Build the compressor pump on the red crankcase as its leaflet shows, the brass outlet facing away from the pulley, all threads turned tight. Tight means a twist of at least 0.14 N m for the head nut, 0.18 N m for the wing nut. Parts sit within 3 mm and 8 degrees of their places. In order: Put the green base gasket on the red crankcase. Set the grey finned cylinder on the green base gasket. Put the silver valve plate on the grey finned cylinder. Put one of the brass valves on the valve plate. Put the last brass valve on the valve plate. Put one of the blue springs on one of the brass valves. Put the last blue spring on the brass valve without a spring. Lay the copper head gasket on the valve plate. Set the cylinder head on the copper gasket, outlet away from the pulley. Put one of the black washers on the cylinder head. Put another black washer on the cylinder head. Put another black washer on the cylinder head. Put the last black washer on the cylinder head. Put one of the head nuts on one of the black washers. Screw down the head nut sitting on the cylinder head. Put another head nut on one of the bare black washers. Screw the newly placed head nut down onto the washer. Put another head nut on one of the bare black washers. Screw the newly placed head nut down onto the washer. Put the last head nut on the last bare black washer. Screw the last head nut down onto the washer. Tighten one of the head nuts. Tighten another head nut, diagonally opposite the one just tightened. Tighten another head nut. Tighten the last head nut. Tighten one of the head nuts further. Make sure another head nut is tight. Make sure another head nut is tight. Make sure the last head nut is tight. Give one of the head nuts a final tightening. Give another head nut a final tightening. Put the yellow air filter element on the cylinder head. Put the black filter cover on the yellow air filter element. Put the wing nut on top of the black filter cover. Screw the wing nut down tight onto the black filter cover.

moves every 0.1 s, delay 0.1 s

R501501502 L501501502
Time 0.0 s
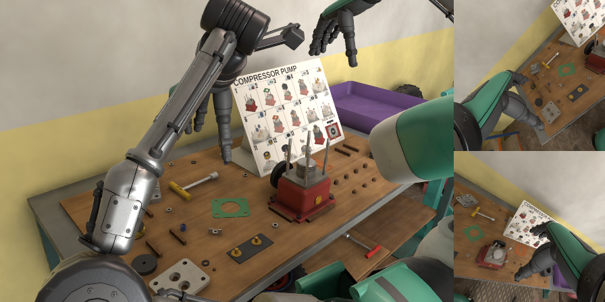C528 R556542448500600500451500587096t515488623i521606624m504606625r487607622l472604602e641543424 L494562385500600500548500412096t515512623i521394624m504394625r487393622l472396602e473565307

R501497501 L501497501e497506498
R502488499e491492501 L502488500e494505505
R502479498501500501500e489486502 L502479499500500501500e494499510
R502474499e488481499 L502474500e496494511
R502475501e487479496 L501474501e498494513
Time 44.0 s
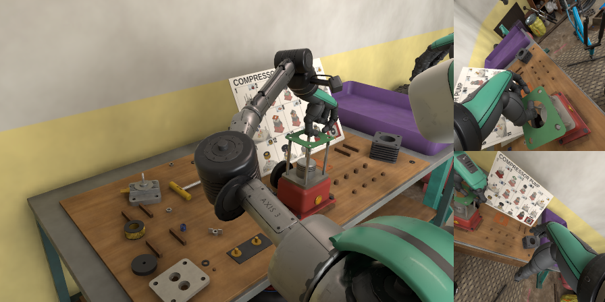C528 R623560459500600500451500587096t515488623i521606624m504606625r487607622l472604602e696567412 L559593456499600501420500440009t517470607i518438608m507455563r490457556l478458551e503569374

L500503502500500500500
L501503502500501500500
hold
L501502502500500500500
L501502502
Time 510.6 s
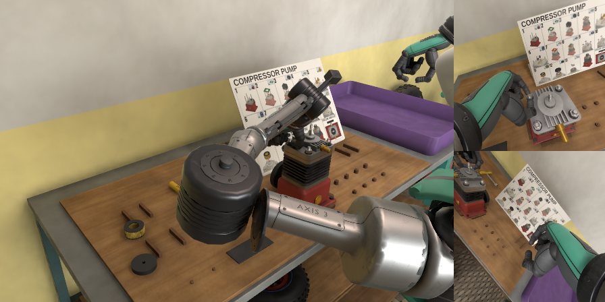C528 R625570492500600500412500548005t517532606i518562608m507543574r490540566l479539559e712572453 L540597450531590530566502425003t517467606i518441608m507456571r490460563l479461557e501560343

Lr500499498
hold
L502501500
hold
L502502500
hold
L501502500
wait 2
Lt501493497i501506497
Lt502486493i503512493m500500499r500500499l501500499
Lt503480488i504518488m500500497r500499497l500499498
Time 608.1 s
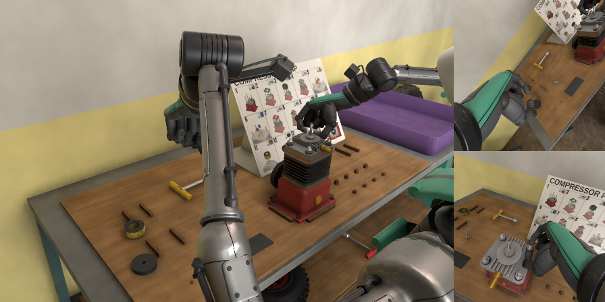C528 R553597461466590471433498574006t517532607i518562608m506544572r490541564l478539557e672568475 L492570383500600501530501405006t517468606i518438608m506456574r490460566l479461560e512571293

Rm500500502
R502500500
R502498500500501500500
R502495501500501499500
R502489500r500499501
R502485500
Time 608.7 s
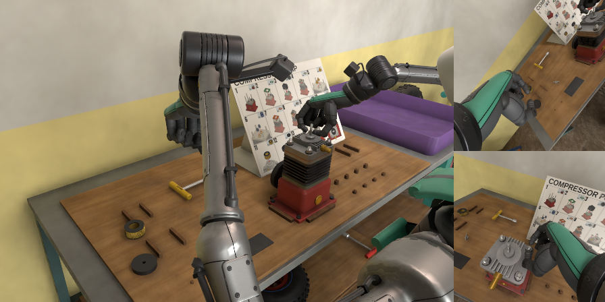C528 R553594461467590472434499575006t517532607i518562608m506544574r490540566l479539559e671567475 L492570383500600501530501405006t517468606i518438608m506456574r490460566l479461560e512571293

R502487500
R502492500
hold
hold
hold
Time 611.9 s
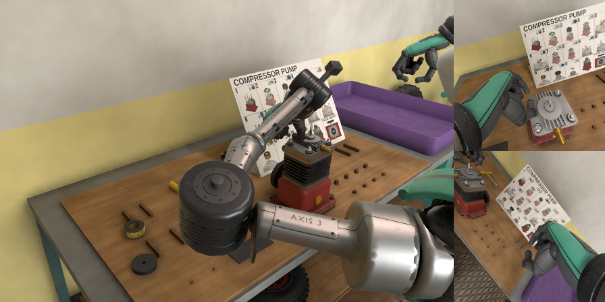C528 R625570492500600500412500548006t517532606i518562608m506544574r490540566l479539559e712572453 L540593451531590531568502426006t518468606i518438608m506456574r490460566l479461560e500567346

L503511498
L502510499
hold
L502503500
hold
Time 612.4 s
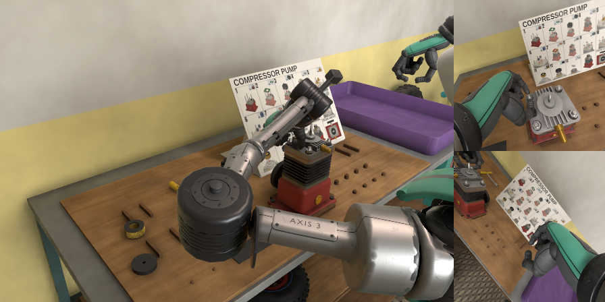C528 R625570492500600500412500548006t517532606i518562608m506544574r490540566l479539559e712572453 L541597450531590531568502426006t518468606i518438608m506456574r490460566l479461560e500569346

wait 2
L501501501t500495500i501505500
hold
Li501505500
R501501500 L501501501t500500499i500501499
Lt500499498i500502498m500500498r500500498l500500498
Lm500500497r500500497
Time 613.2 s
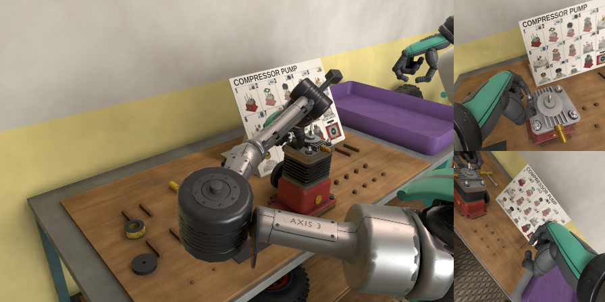C528 R625570492500600500412500548006t517532606i518562608m506544574r490540566l479539559e712572453 L540597450531590531568502426003t517467607i519442608m506456574r490460566l479461560e500569346

Lm500500497l500500497
L502502501i500501500m500500497r500499498
Lr499499498l500499498
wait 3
Lt501497499i501503499
Lt501491496i502509495r500500499
Lt502484491i503515490m500500498r500499498l501500499
Lt503480488i504518487m500500497r500499497l501499498
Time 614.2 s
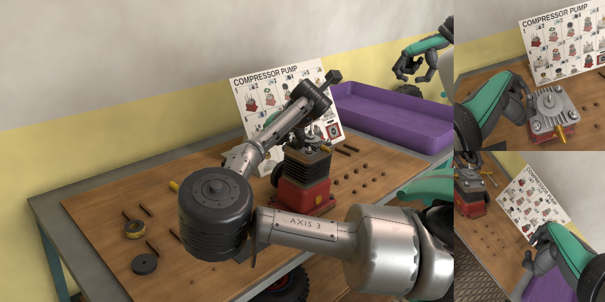C528 R625570492500600500412500548006t517532606i518562608m506544574r490540566l479539559e712572453 L540597450531590531568502426002t518467606i519442608m506456569r490459561l478460555e500569346

L502502501m500500497
L501502501500501500500t503479488i504519487m500500497r500499497l500499498
L501502501500505500500m500500497l500500498
L501502501500509500500m500499498r500499497l500500498
L501502501500512500500
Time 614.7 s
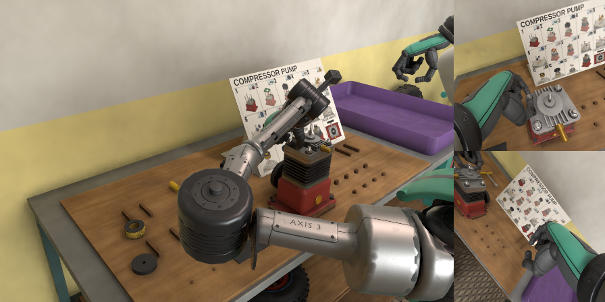C528 R625570492500600500412500548006t517532606i518562608m506544574r490540566l479539559e712572453 L541597450533590529563502422002t518466606i518442608m506456564r490457557l478459552e499570345

L501502501500512501500
L502502501500508501500
hold
hold
hold
L502503501500504500500
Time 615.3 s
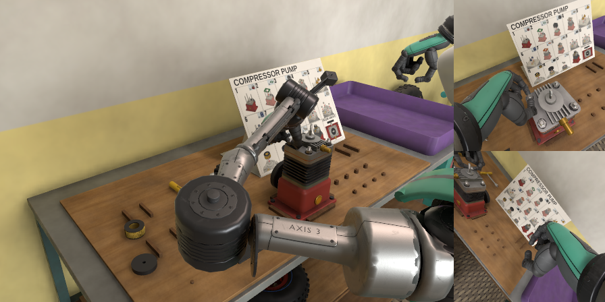C528 R625570492500600500412500548006t517532606i518562608m506544574r490540566l479539559e712572453 L540597450536590525554502416003t519466607i518442608m506455564r490457556l478459551e499571344

L502503501500508500500
L502503501500510500500
L503503501500510500500e499501492
L503502501500507500500
hold
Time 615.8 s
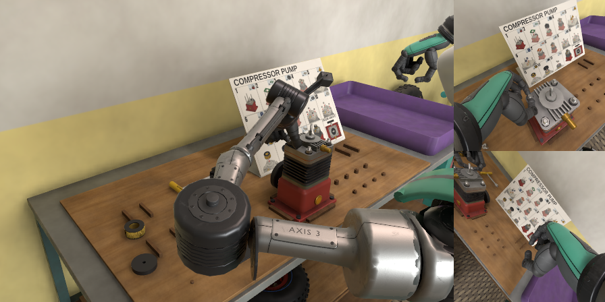C528 R625570492500600500412500548006t517532606i518562608m506544574r490540566l479539559e712572453 L540597450539590520542502409003t520467607i518442608m506455564r490457556l478459551e499571342

Lt499479486m500500499
hold
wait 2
L503502501500503501500
L503502501500505501500
L503502501500506500500
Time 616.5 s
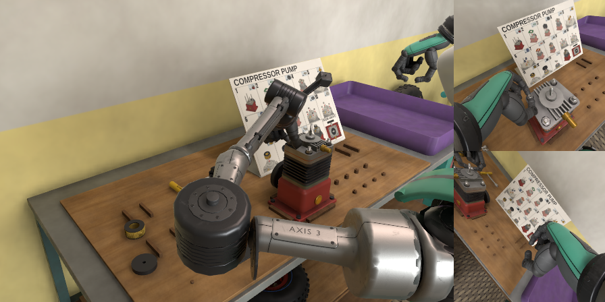C528 R625570492500600500412500548006t517532606i518562608m506544574r490540566l479539559e712572453 L540597451539590519540502408003t520467607i518442608m506455563r490457556l478459551e499571342

L503502501500506500500
hold
hold
hold
hold
L502501500500500500500
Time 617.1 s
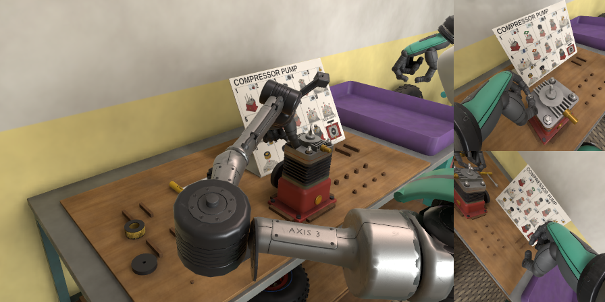C528 R625570492500600500412500548006t517532606i518562608m506544574r490540566l479539559e712572453 L540597451540590517535502406003t521467607i518442607m506455563r490457556l478459551e499572342

Lt497478486
hold
R502501500
Lt499485491i503513492
Lt500496498i501504498
Lt501501500i500499500
Lt501502500
Lt500502500i499497500
Lt500502500i500498500
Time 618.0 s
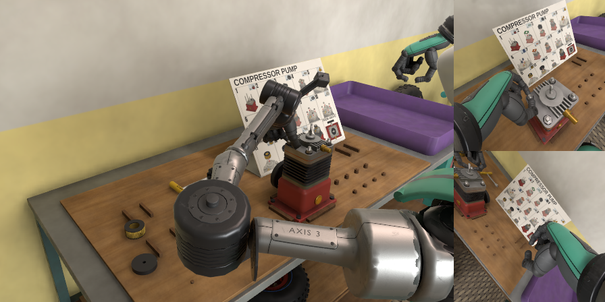C528 R625570492500600500412500548006t517532606i518562608m506544574r490540566l479539559e712572453 L540597451540590517535502406006t521469607i518441607m506455563r490457556l478459551e499572342

hold
Lt499500500i500499500m500500501r500500501l500500501
Lt498499499m500501505r500501502
Lm500502507r500502506l501502505
Lt498499499m500501507r500501504l500501503
Lt499499500m500500505
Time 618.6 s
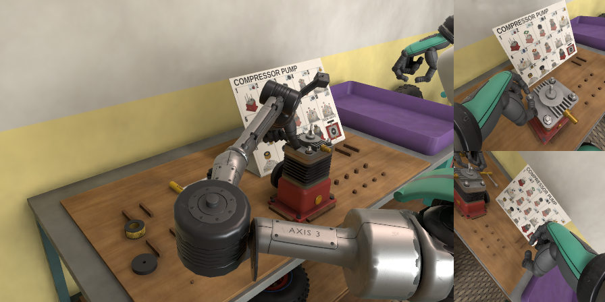C528 R625570492500600500412500548006t517532606i518562608m506544574r490540566l479539559e712572453 L540597451540590517535502406006t519469606i518439607m506457570r490459561l478460555e499572342

Lm500500502r500500502l500500502
Lm500500502
L502499500r500500502
L503496500500501500500r500500502l501500501
L503491501
L503486500r500501501l500500501
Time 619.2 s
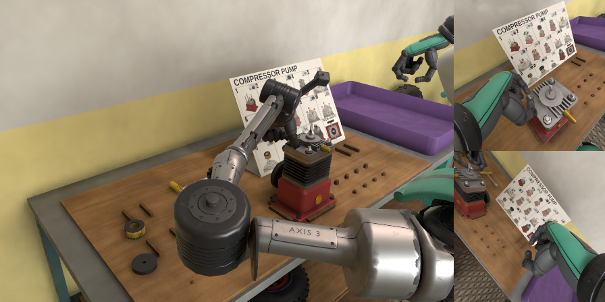C528 R625570492500600500412500548006t517532606i518562608m506544574r490540566l479539559e712572453 L541595451541590517534502406005t518468607i518439607m506457573r490459564l479460558e499571343

L502485500r500501501
L502489500m500499501l500500501
L502495500r500500501
L502498500
hold
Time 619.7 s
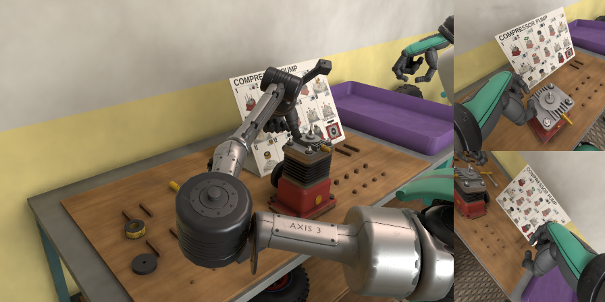C528 R625570492500600500412500548006t517532606i518562608m506544574r490540566l479539559e712572453 L541590451541590517534502406005t518468607i518439607m506456574r490460566l478460559e499570344

Lt499500500l500501501
hold
Li500499501
Lt500504505i498493508
Lt500518516i497479517
Lt501530517i497465515l501500500
Lt500536509i499469506
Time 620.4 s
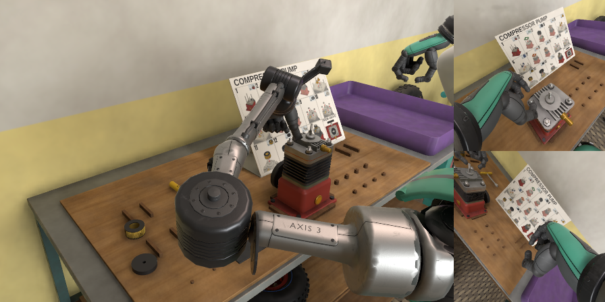C528 R625570492500600500412500548006t517532606i518562608m506544574r490540566l479539559e712572453 L541590451541590517534502406035t518486622i515415625m506456574r490460566l478461560e499569344

Lt499526501i501480498
Lt497514498i501491498
hold
hold
hold
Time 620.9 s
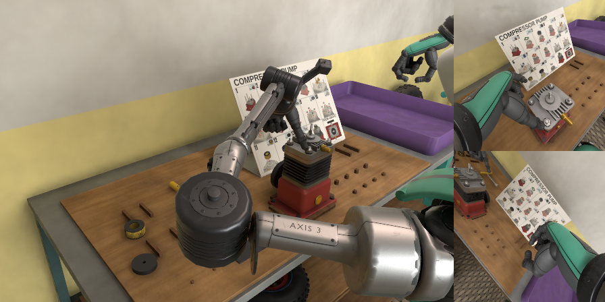C528 R625570492500600500412500548006t517532606i518562608m506544574r490540566l479539559e712572453 L541590451541590517534502406072t515512623i515394624m506456574r490460566l479461560e499569344

L501501499t500498501i500501500
L496502498499498501500t500488502i500506502
L490504496499496502500t500483502i500511502
L478508492498492503500i500515501
L467512488497489504500t500491500i500512500
L457514484496486505500t500498499i500508499
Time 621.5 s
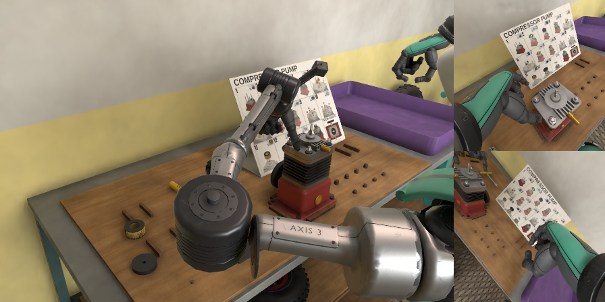C528 R625570492500600500412500548006t517532606i518562608m506544574r490540566l479539559e712572453 L534592448537591518541501409048t515495625i515409626m506456574r490460566l479461560e499570339

L453516483495484506500t500497500e499501473
L451516483495483506500t500491500i500509500m500500499r500500499l500500499
L451516483495483507500t500499500i500501500m500500501r500500501l500499500
L451516483495483506500m500500501l500500501
L451516483495483506500r500500501l500500501
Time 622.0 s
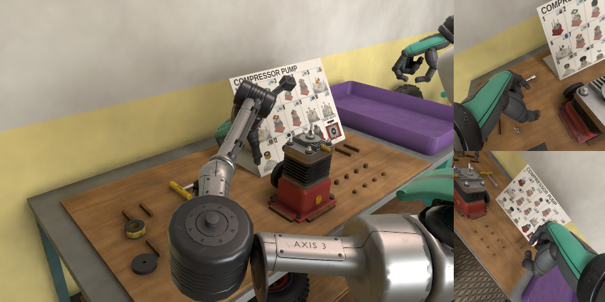C528 R625570492500600500412500548006t517532606i518562608m506544574r490540566l479539559e712572453 L508600440522596519565500424037t515489625i515417625m506456574r490460566l479461559e499571329

L451516483494484506500
L451517483494484505500e501500492
L452516484494483504500
L451515484494483504500
L451516484493483504500
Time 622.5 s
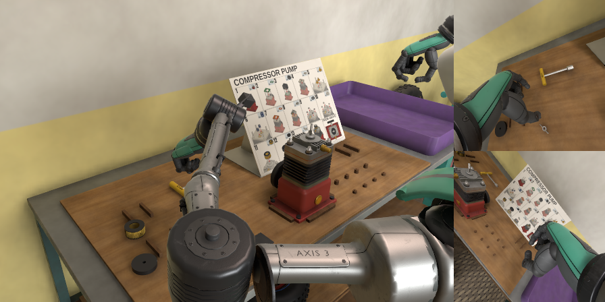C528 R625570492500600500412500548006t517532606i518562608m506544574r490540566l479539559e712572453 L482609431510599513584499446041t515492624i516415625m506456575r490460567l479461560e499572326

L451517484493483504500
L451517484493483504500
L452517484493484504500
L458518486494486503500
L466521489495488503500e499503513
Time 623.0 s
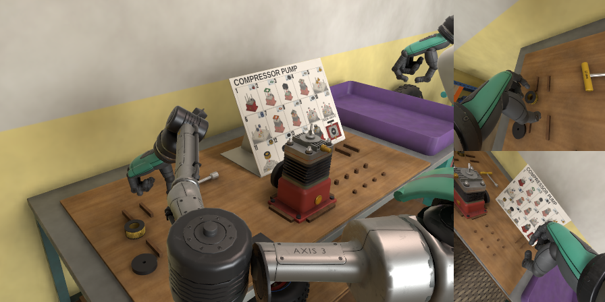C528 R625570492500600500412500548006t517532606i518562608m506544574r490540566l479539559e712572453 L456617423502600503596499472041t515492624i516415625m506456575r490460567l479461560e499574331

L480520494497493502500
L492515498
L501508500
L503504500500500501500
hold
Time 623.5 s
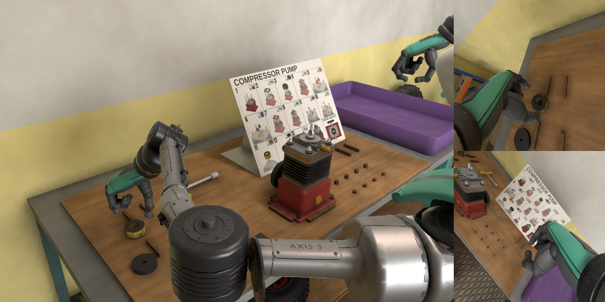C528 R625570492500600500412500548006t517532606i518562608m506544574r490540566l479539559e712572453 L448625420501600499598499480041t515492624i516415625m506456575r490460567l479461560e498575333

L502500500
hold
hold
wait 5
L502505498
L502512497
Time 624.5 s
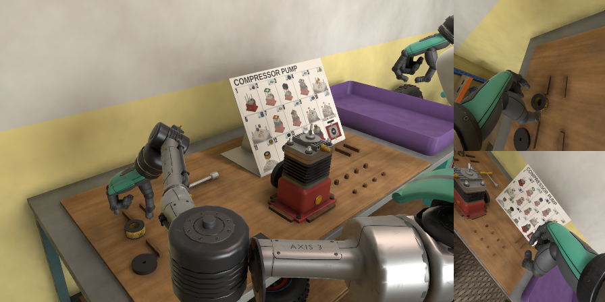C528 R625570492500600500412500548006t517532606i518562608m506544574r490540566l479539559e712572453 L448625420500600499598500480041t515492624i516415625m506456575r490460567l479461560e498575333

L501520497501500500500
L501523498
L502520499
L502513500
L502506500
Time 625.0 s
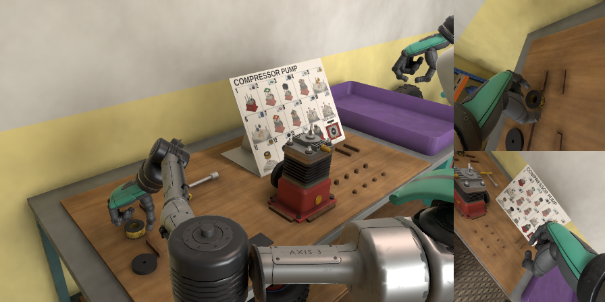C528 R625570492500600500412500548006t517532606i518562608m506544574r490540566l479539559e712572453 L448634419500600500598500480041t515492624i516415625m506456575r490460567l479461560e498578332

hold
hold
Lt500497500i500503500
Lt500495500i500506500
Lt500495500
Lt500496500i500505500
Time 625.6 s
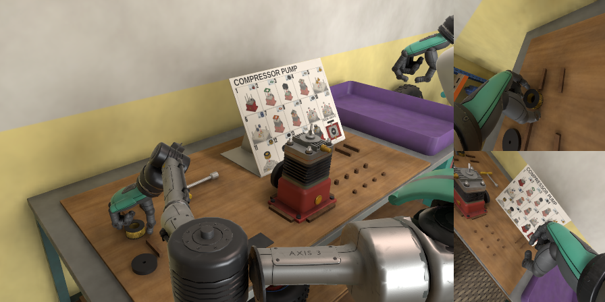C528 R625570492500600500412500548006t517532606i518562608m506544574r490540566l479539559e712572453 L448635420500600500598500480036t515489624i516420625m506456575r490460567l479461560e498578332

Lt500497500i500504500
Lt500497500i500504500
Lt500496500i500504500
Lt500496500i500504500
Lt500500499i499500500
Lt500495499i500504499m500500499r500500499l500500499
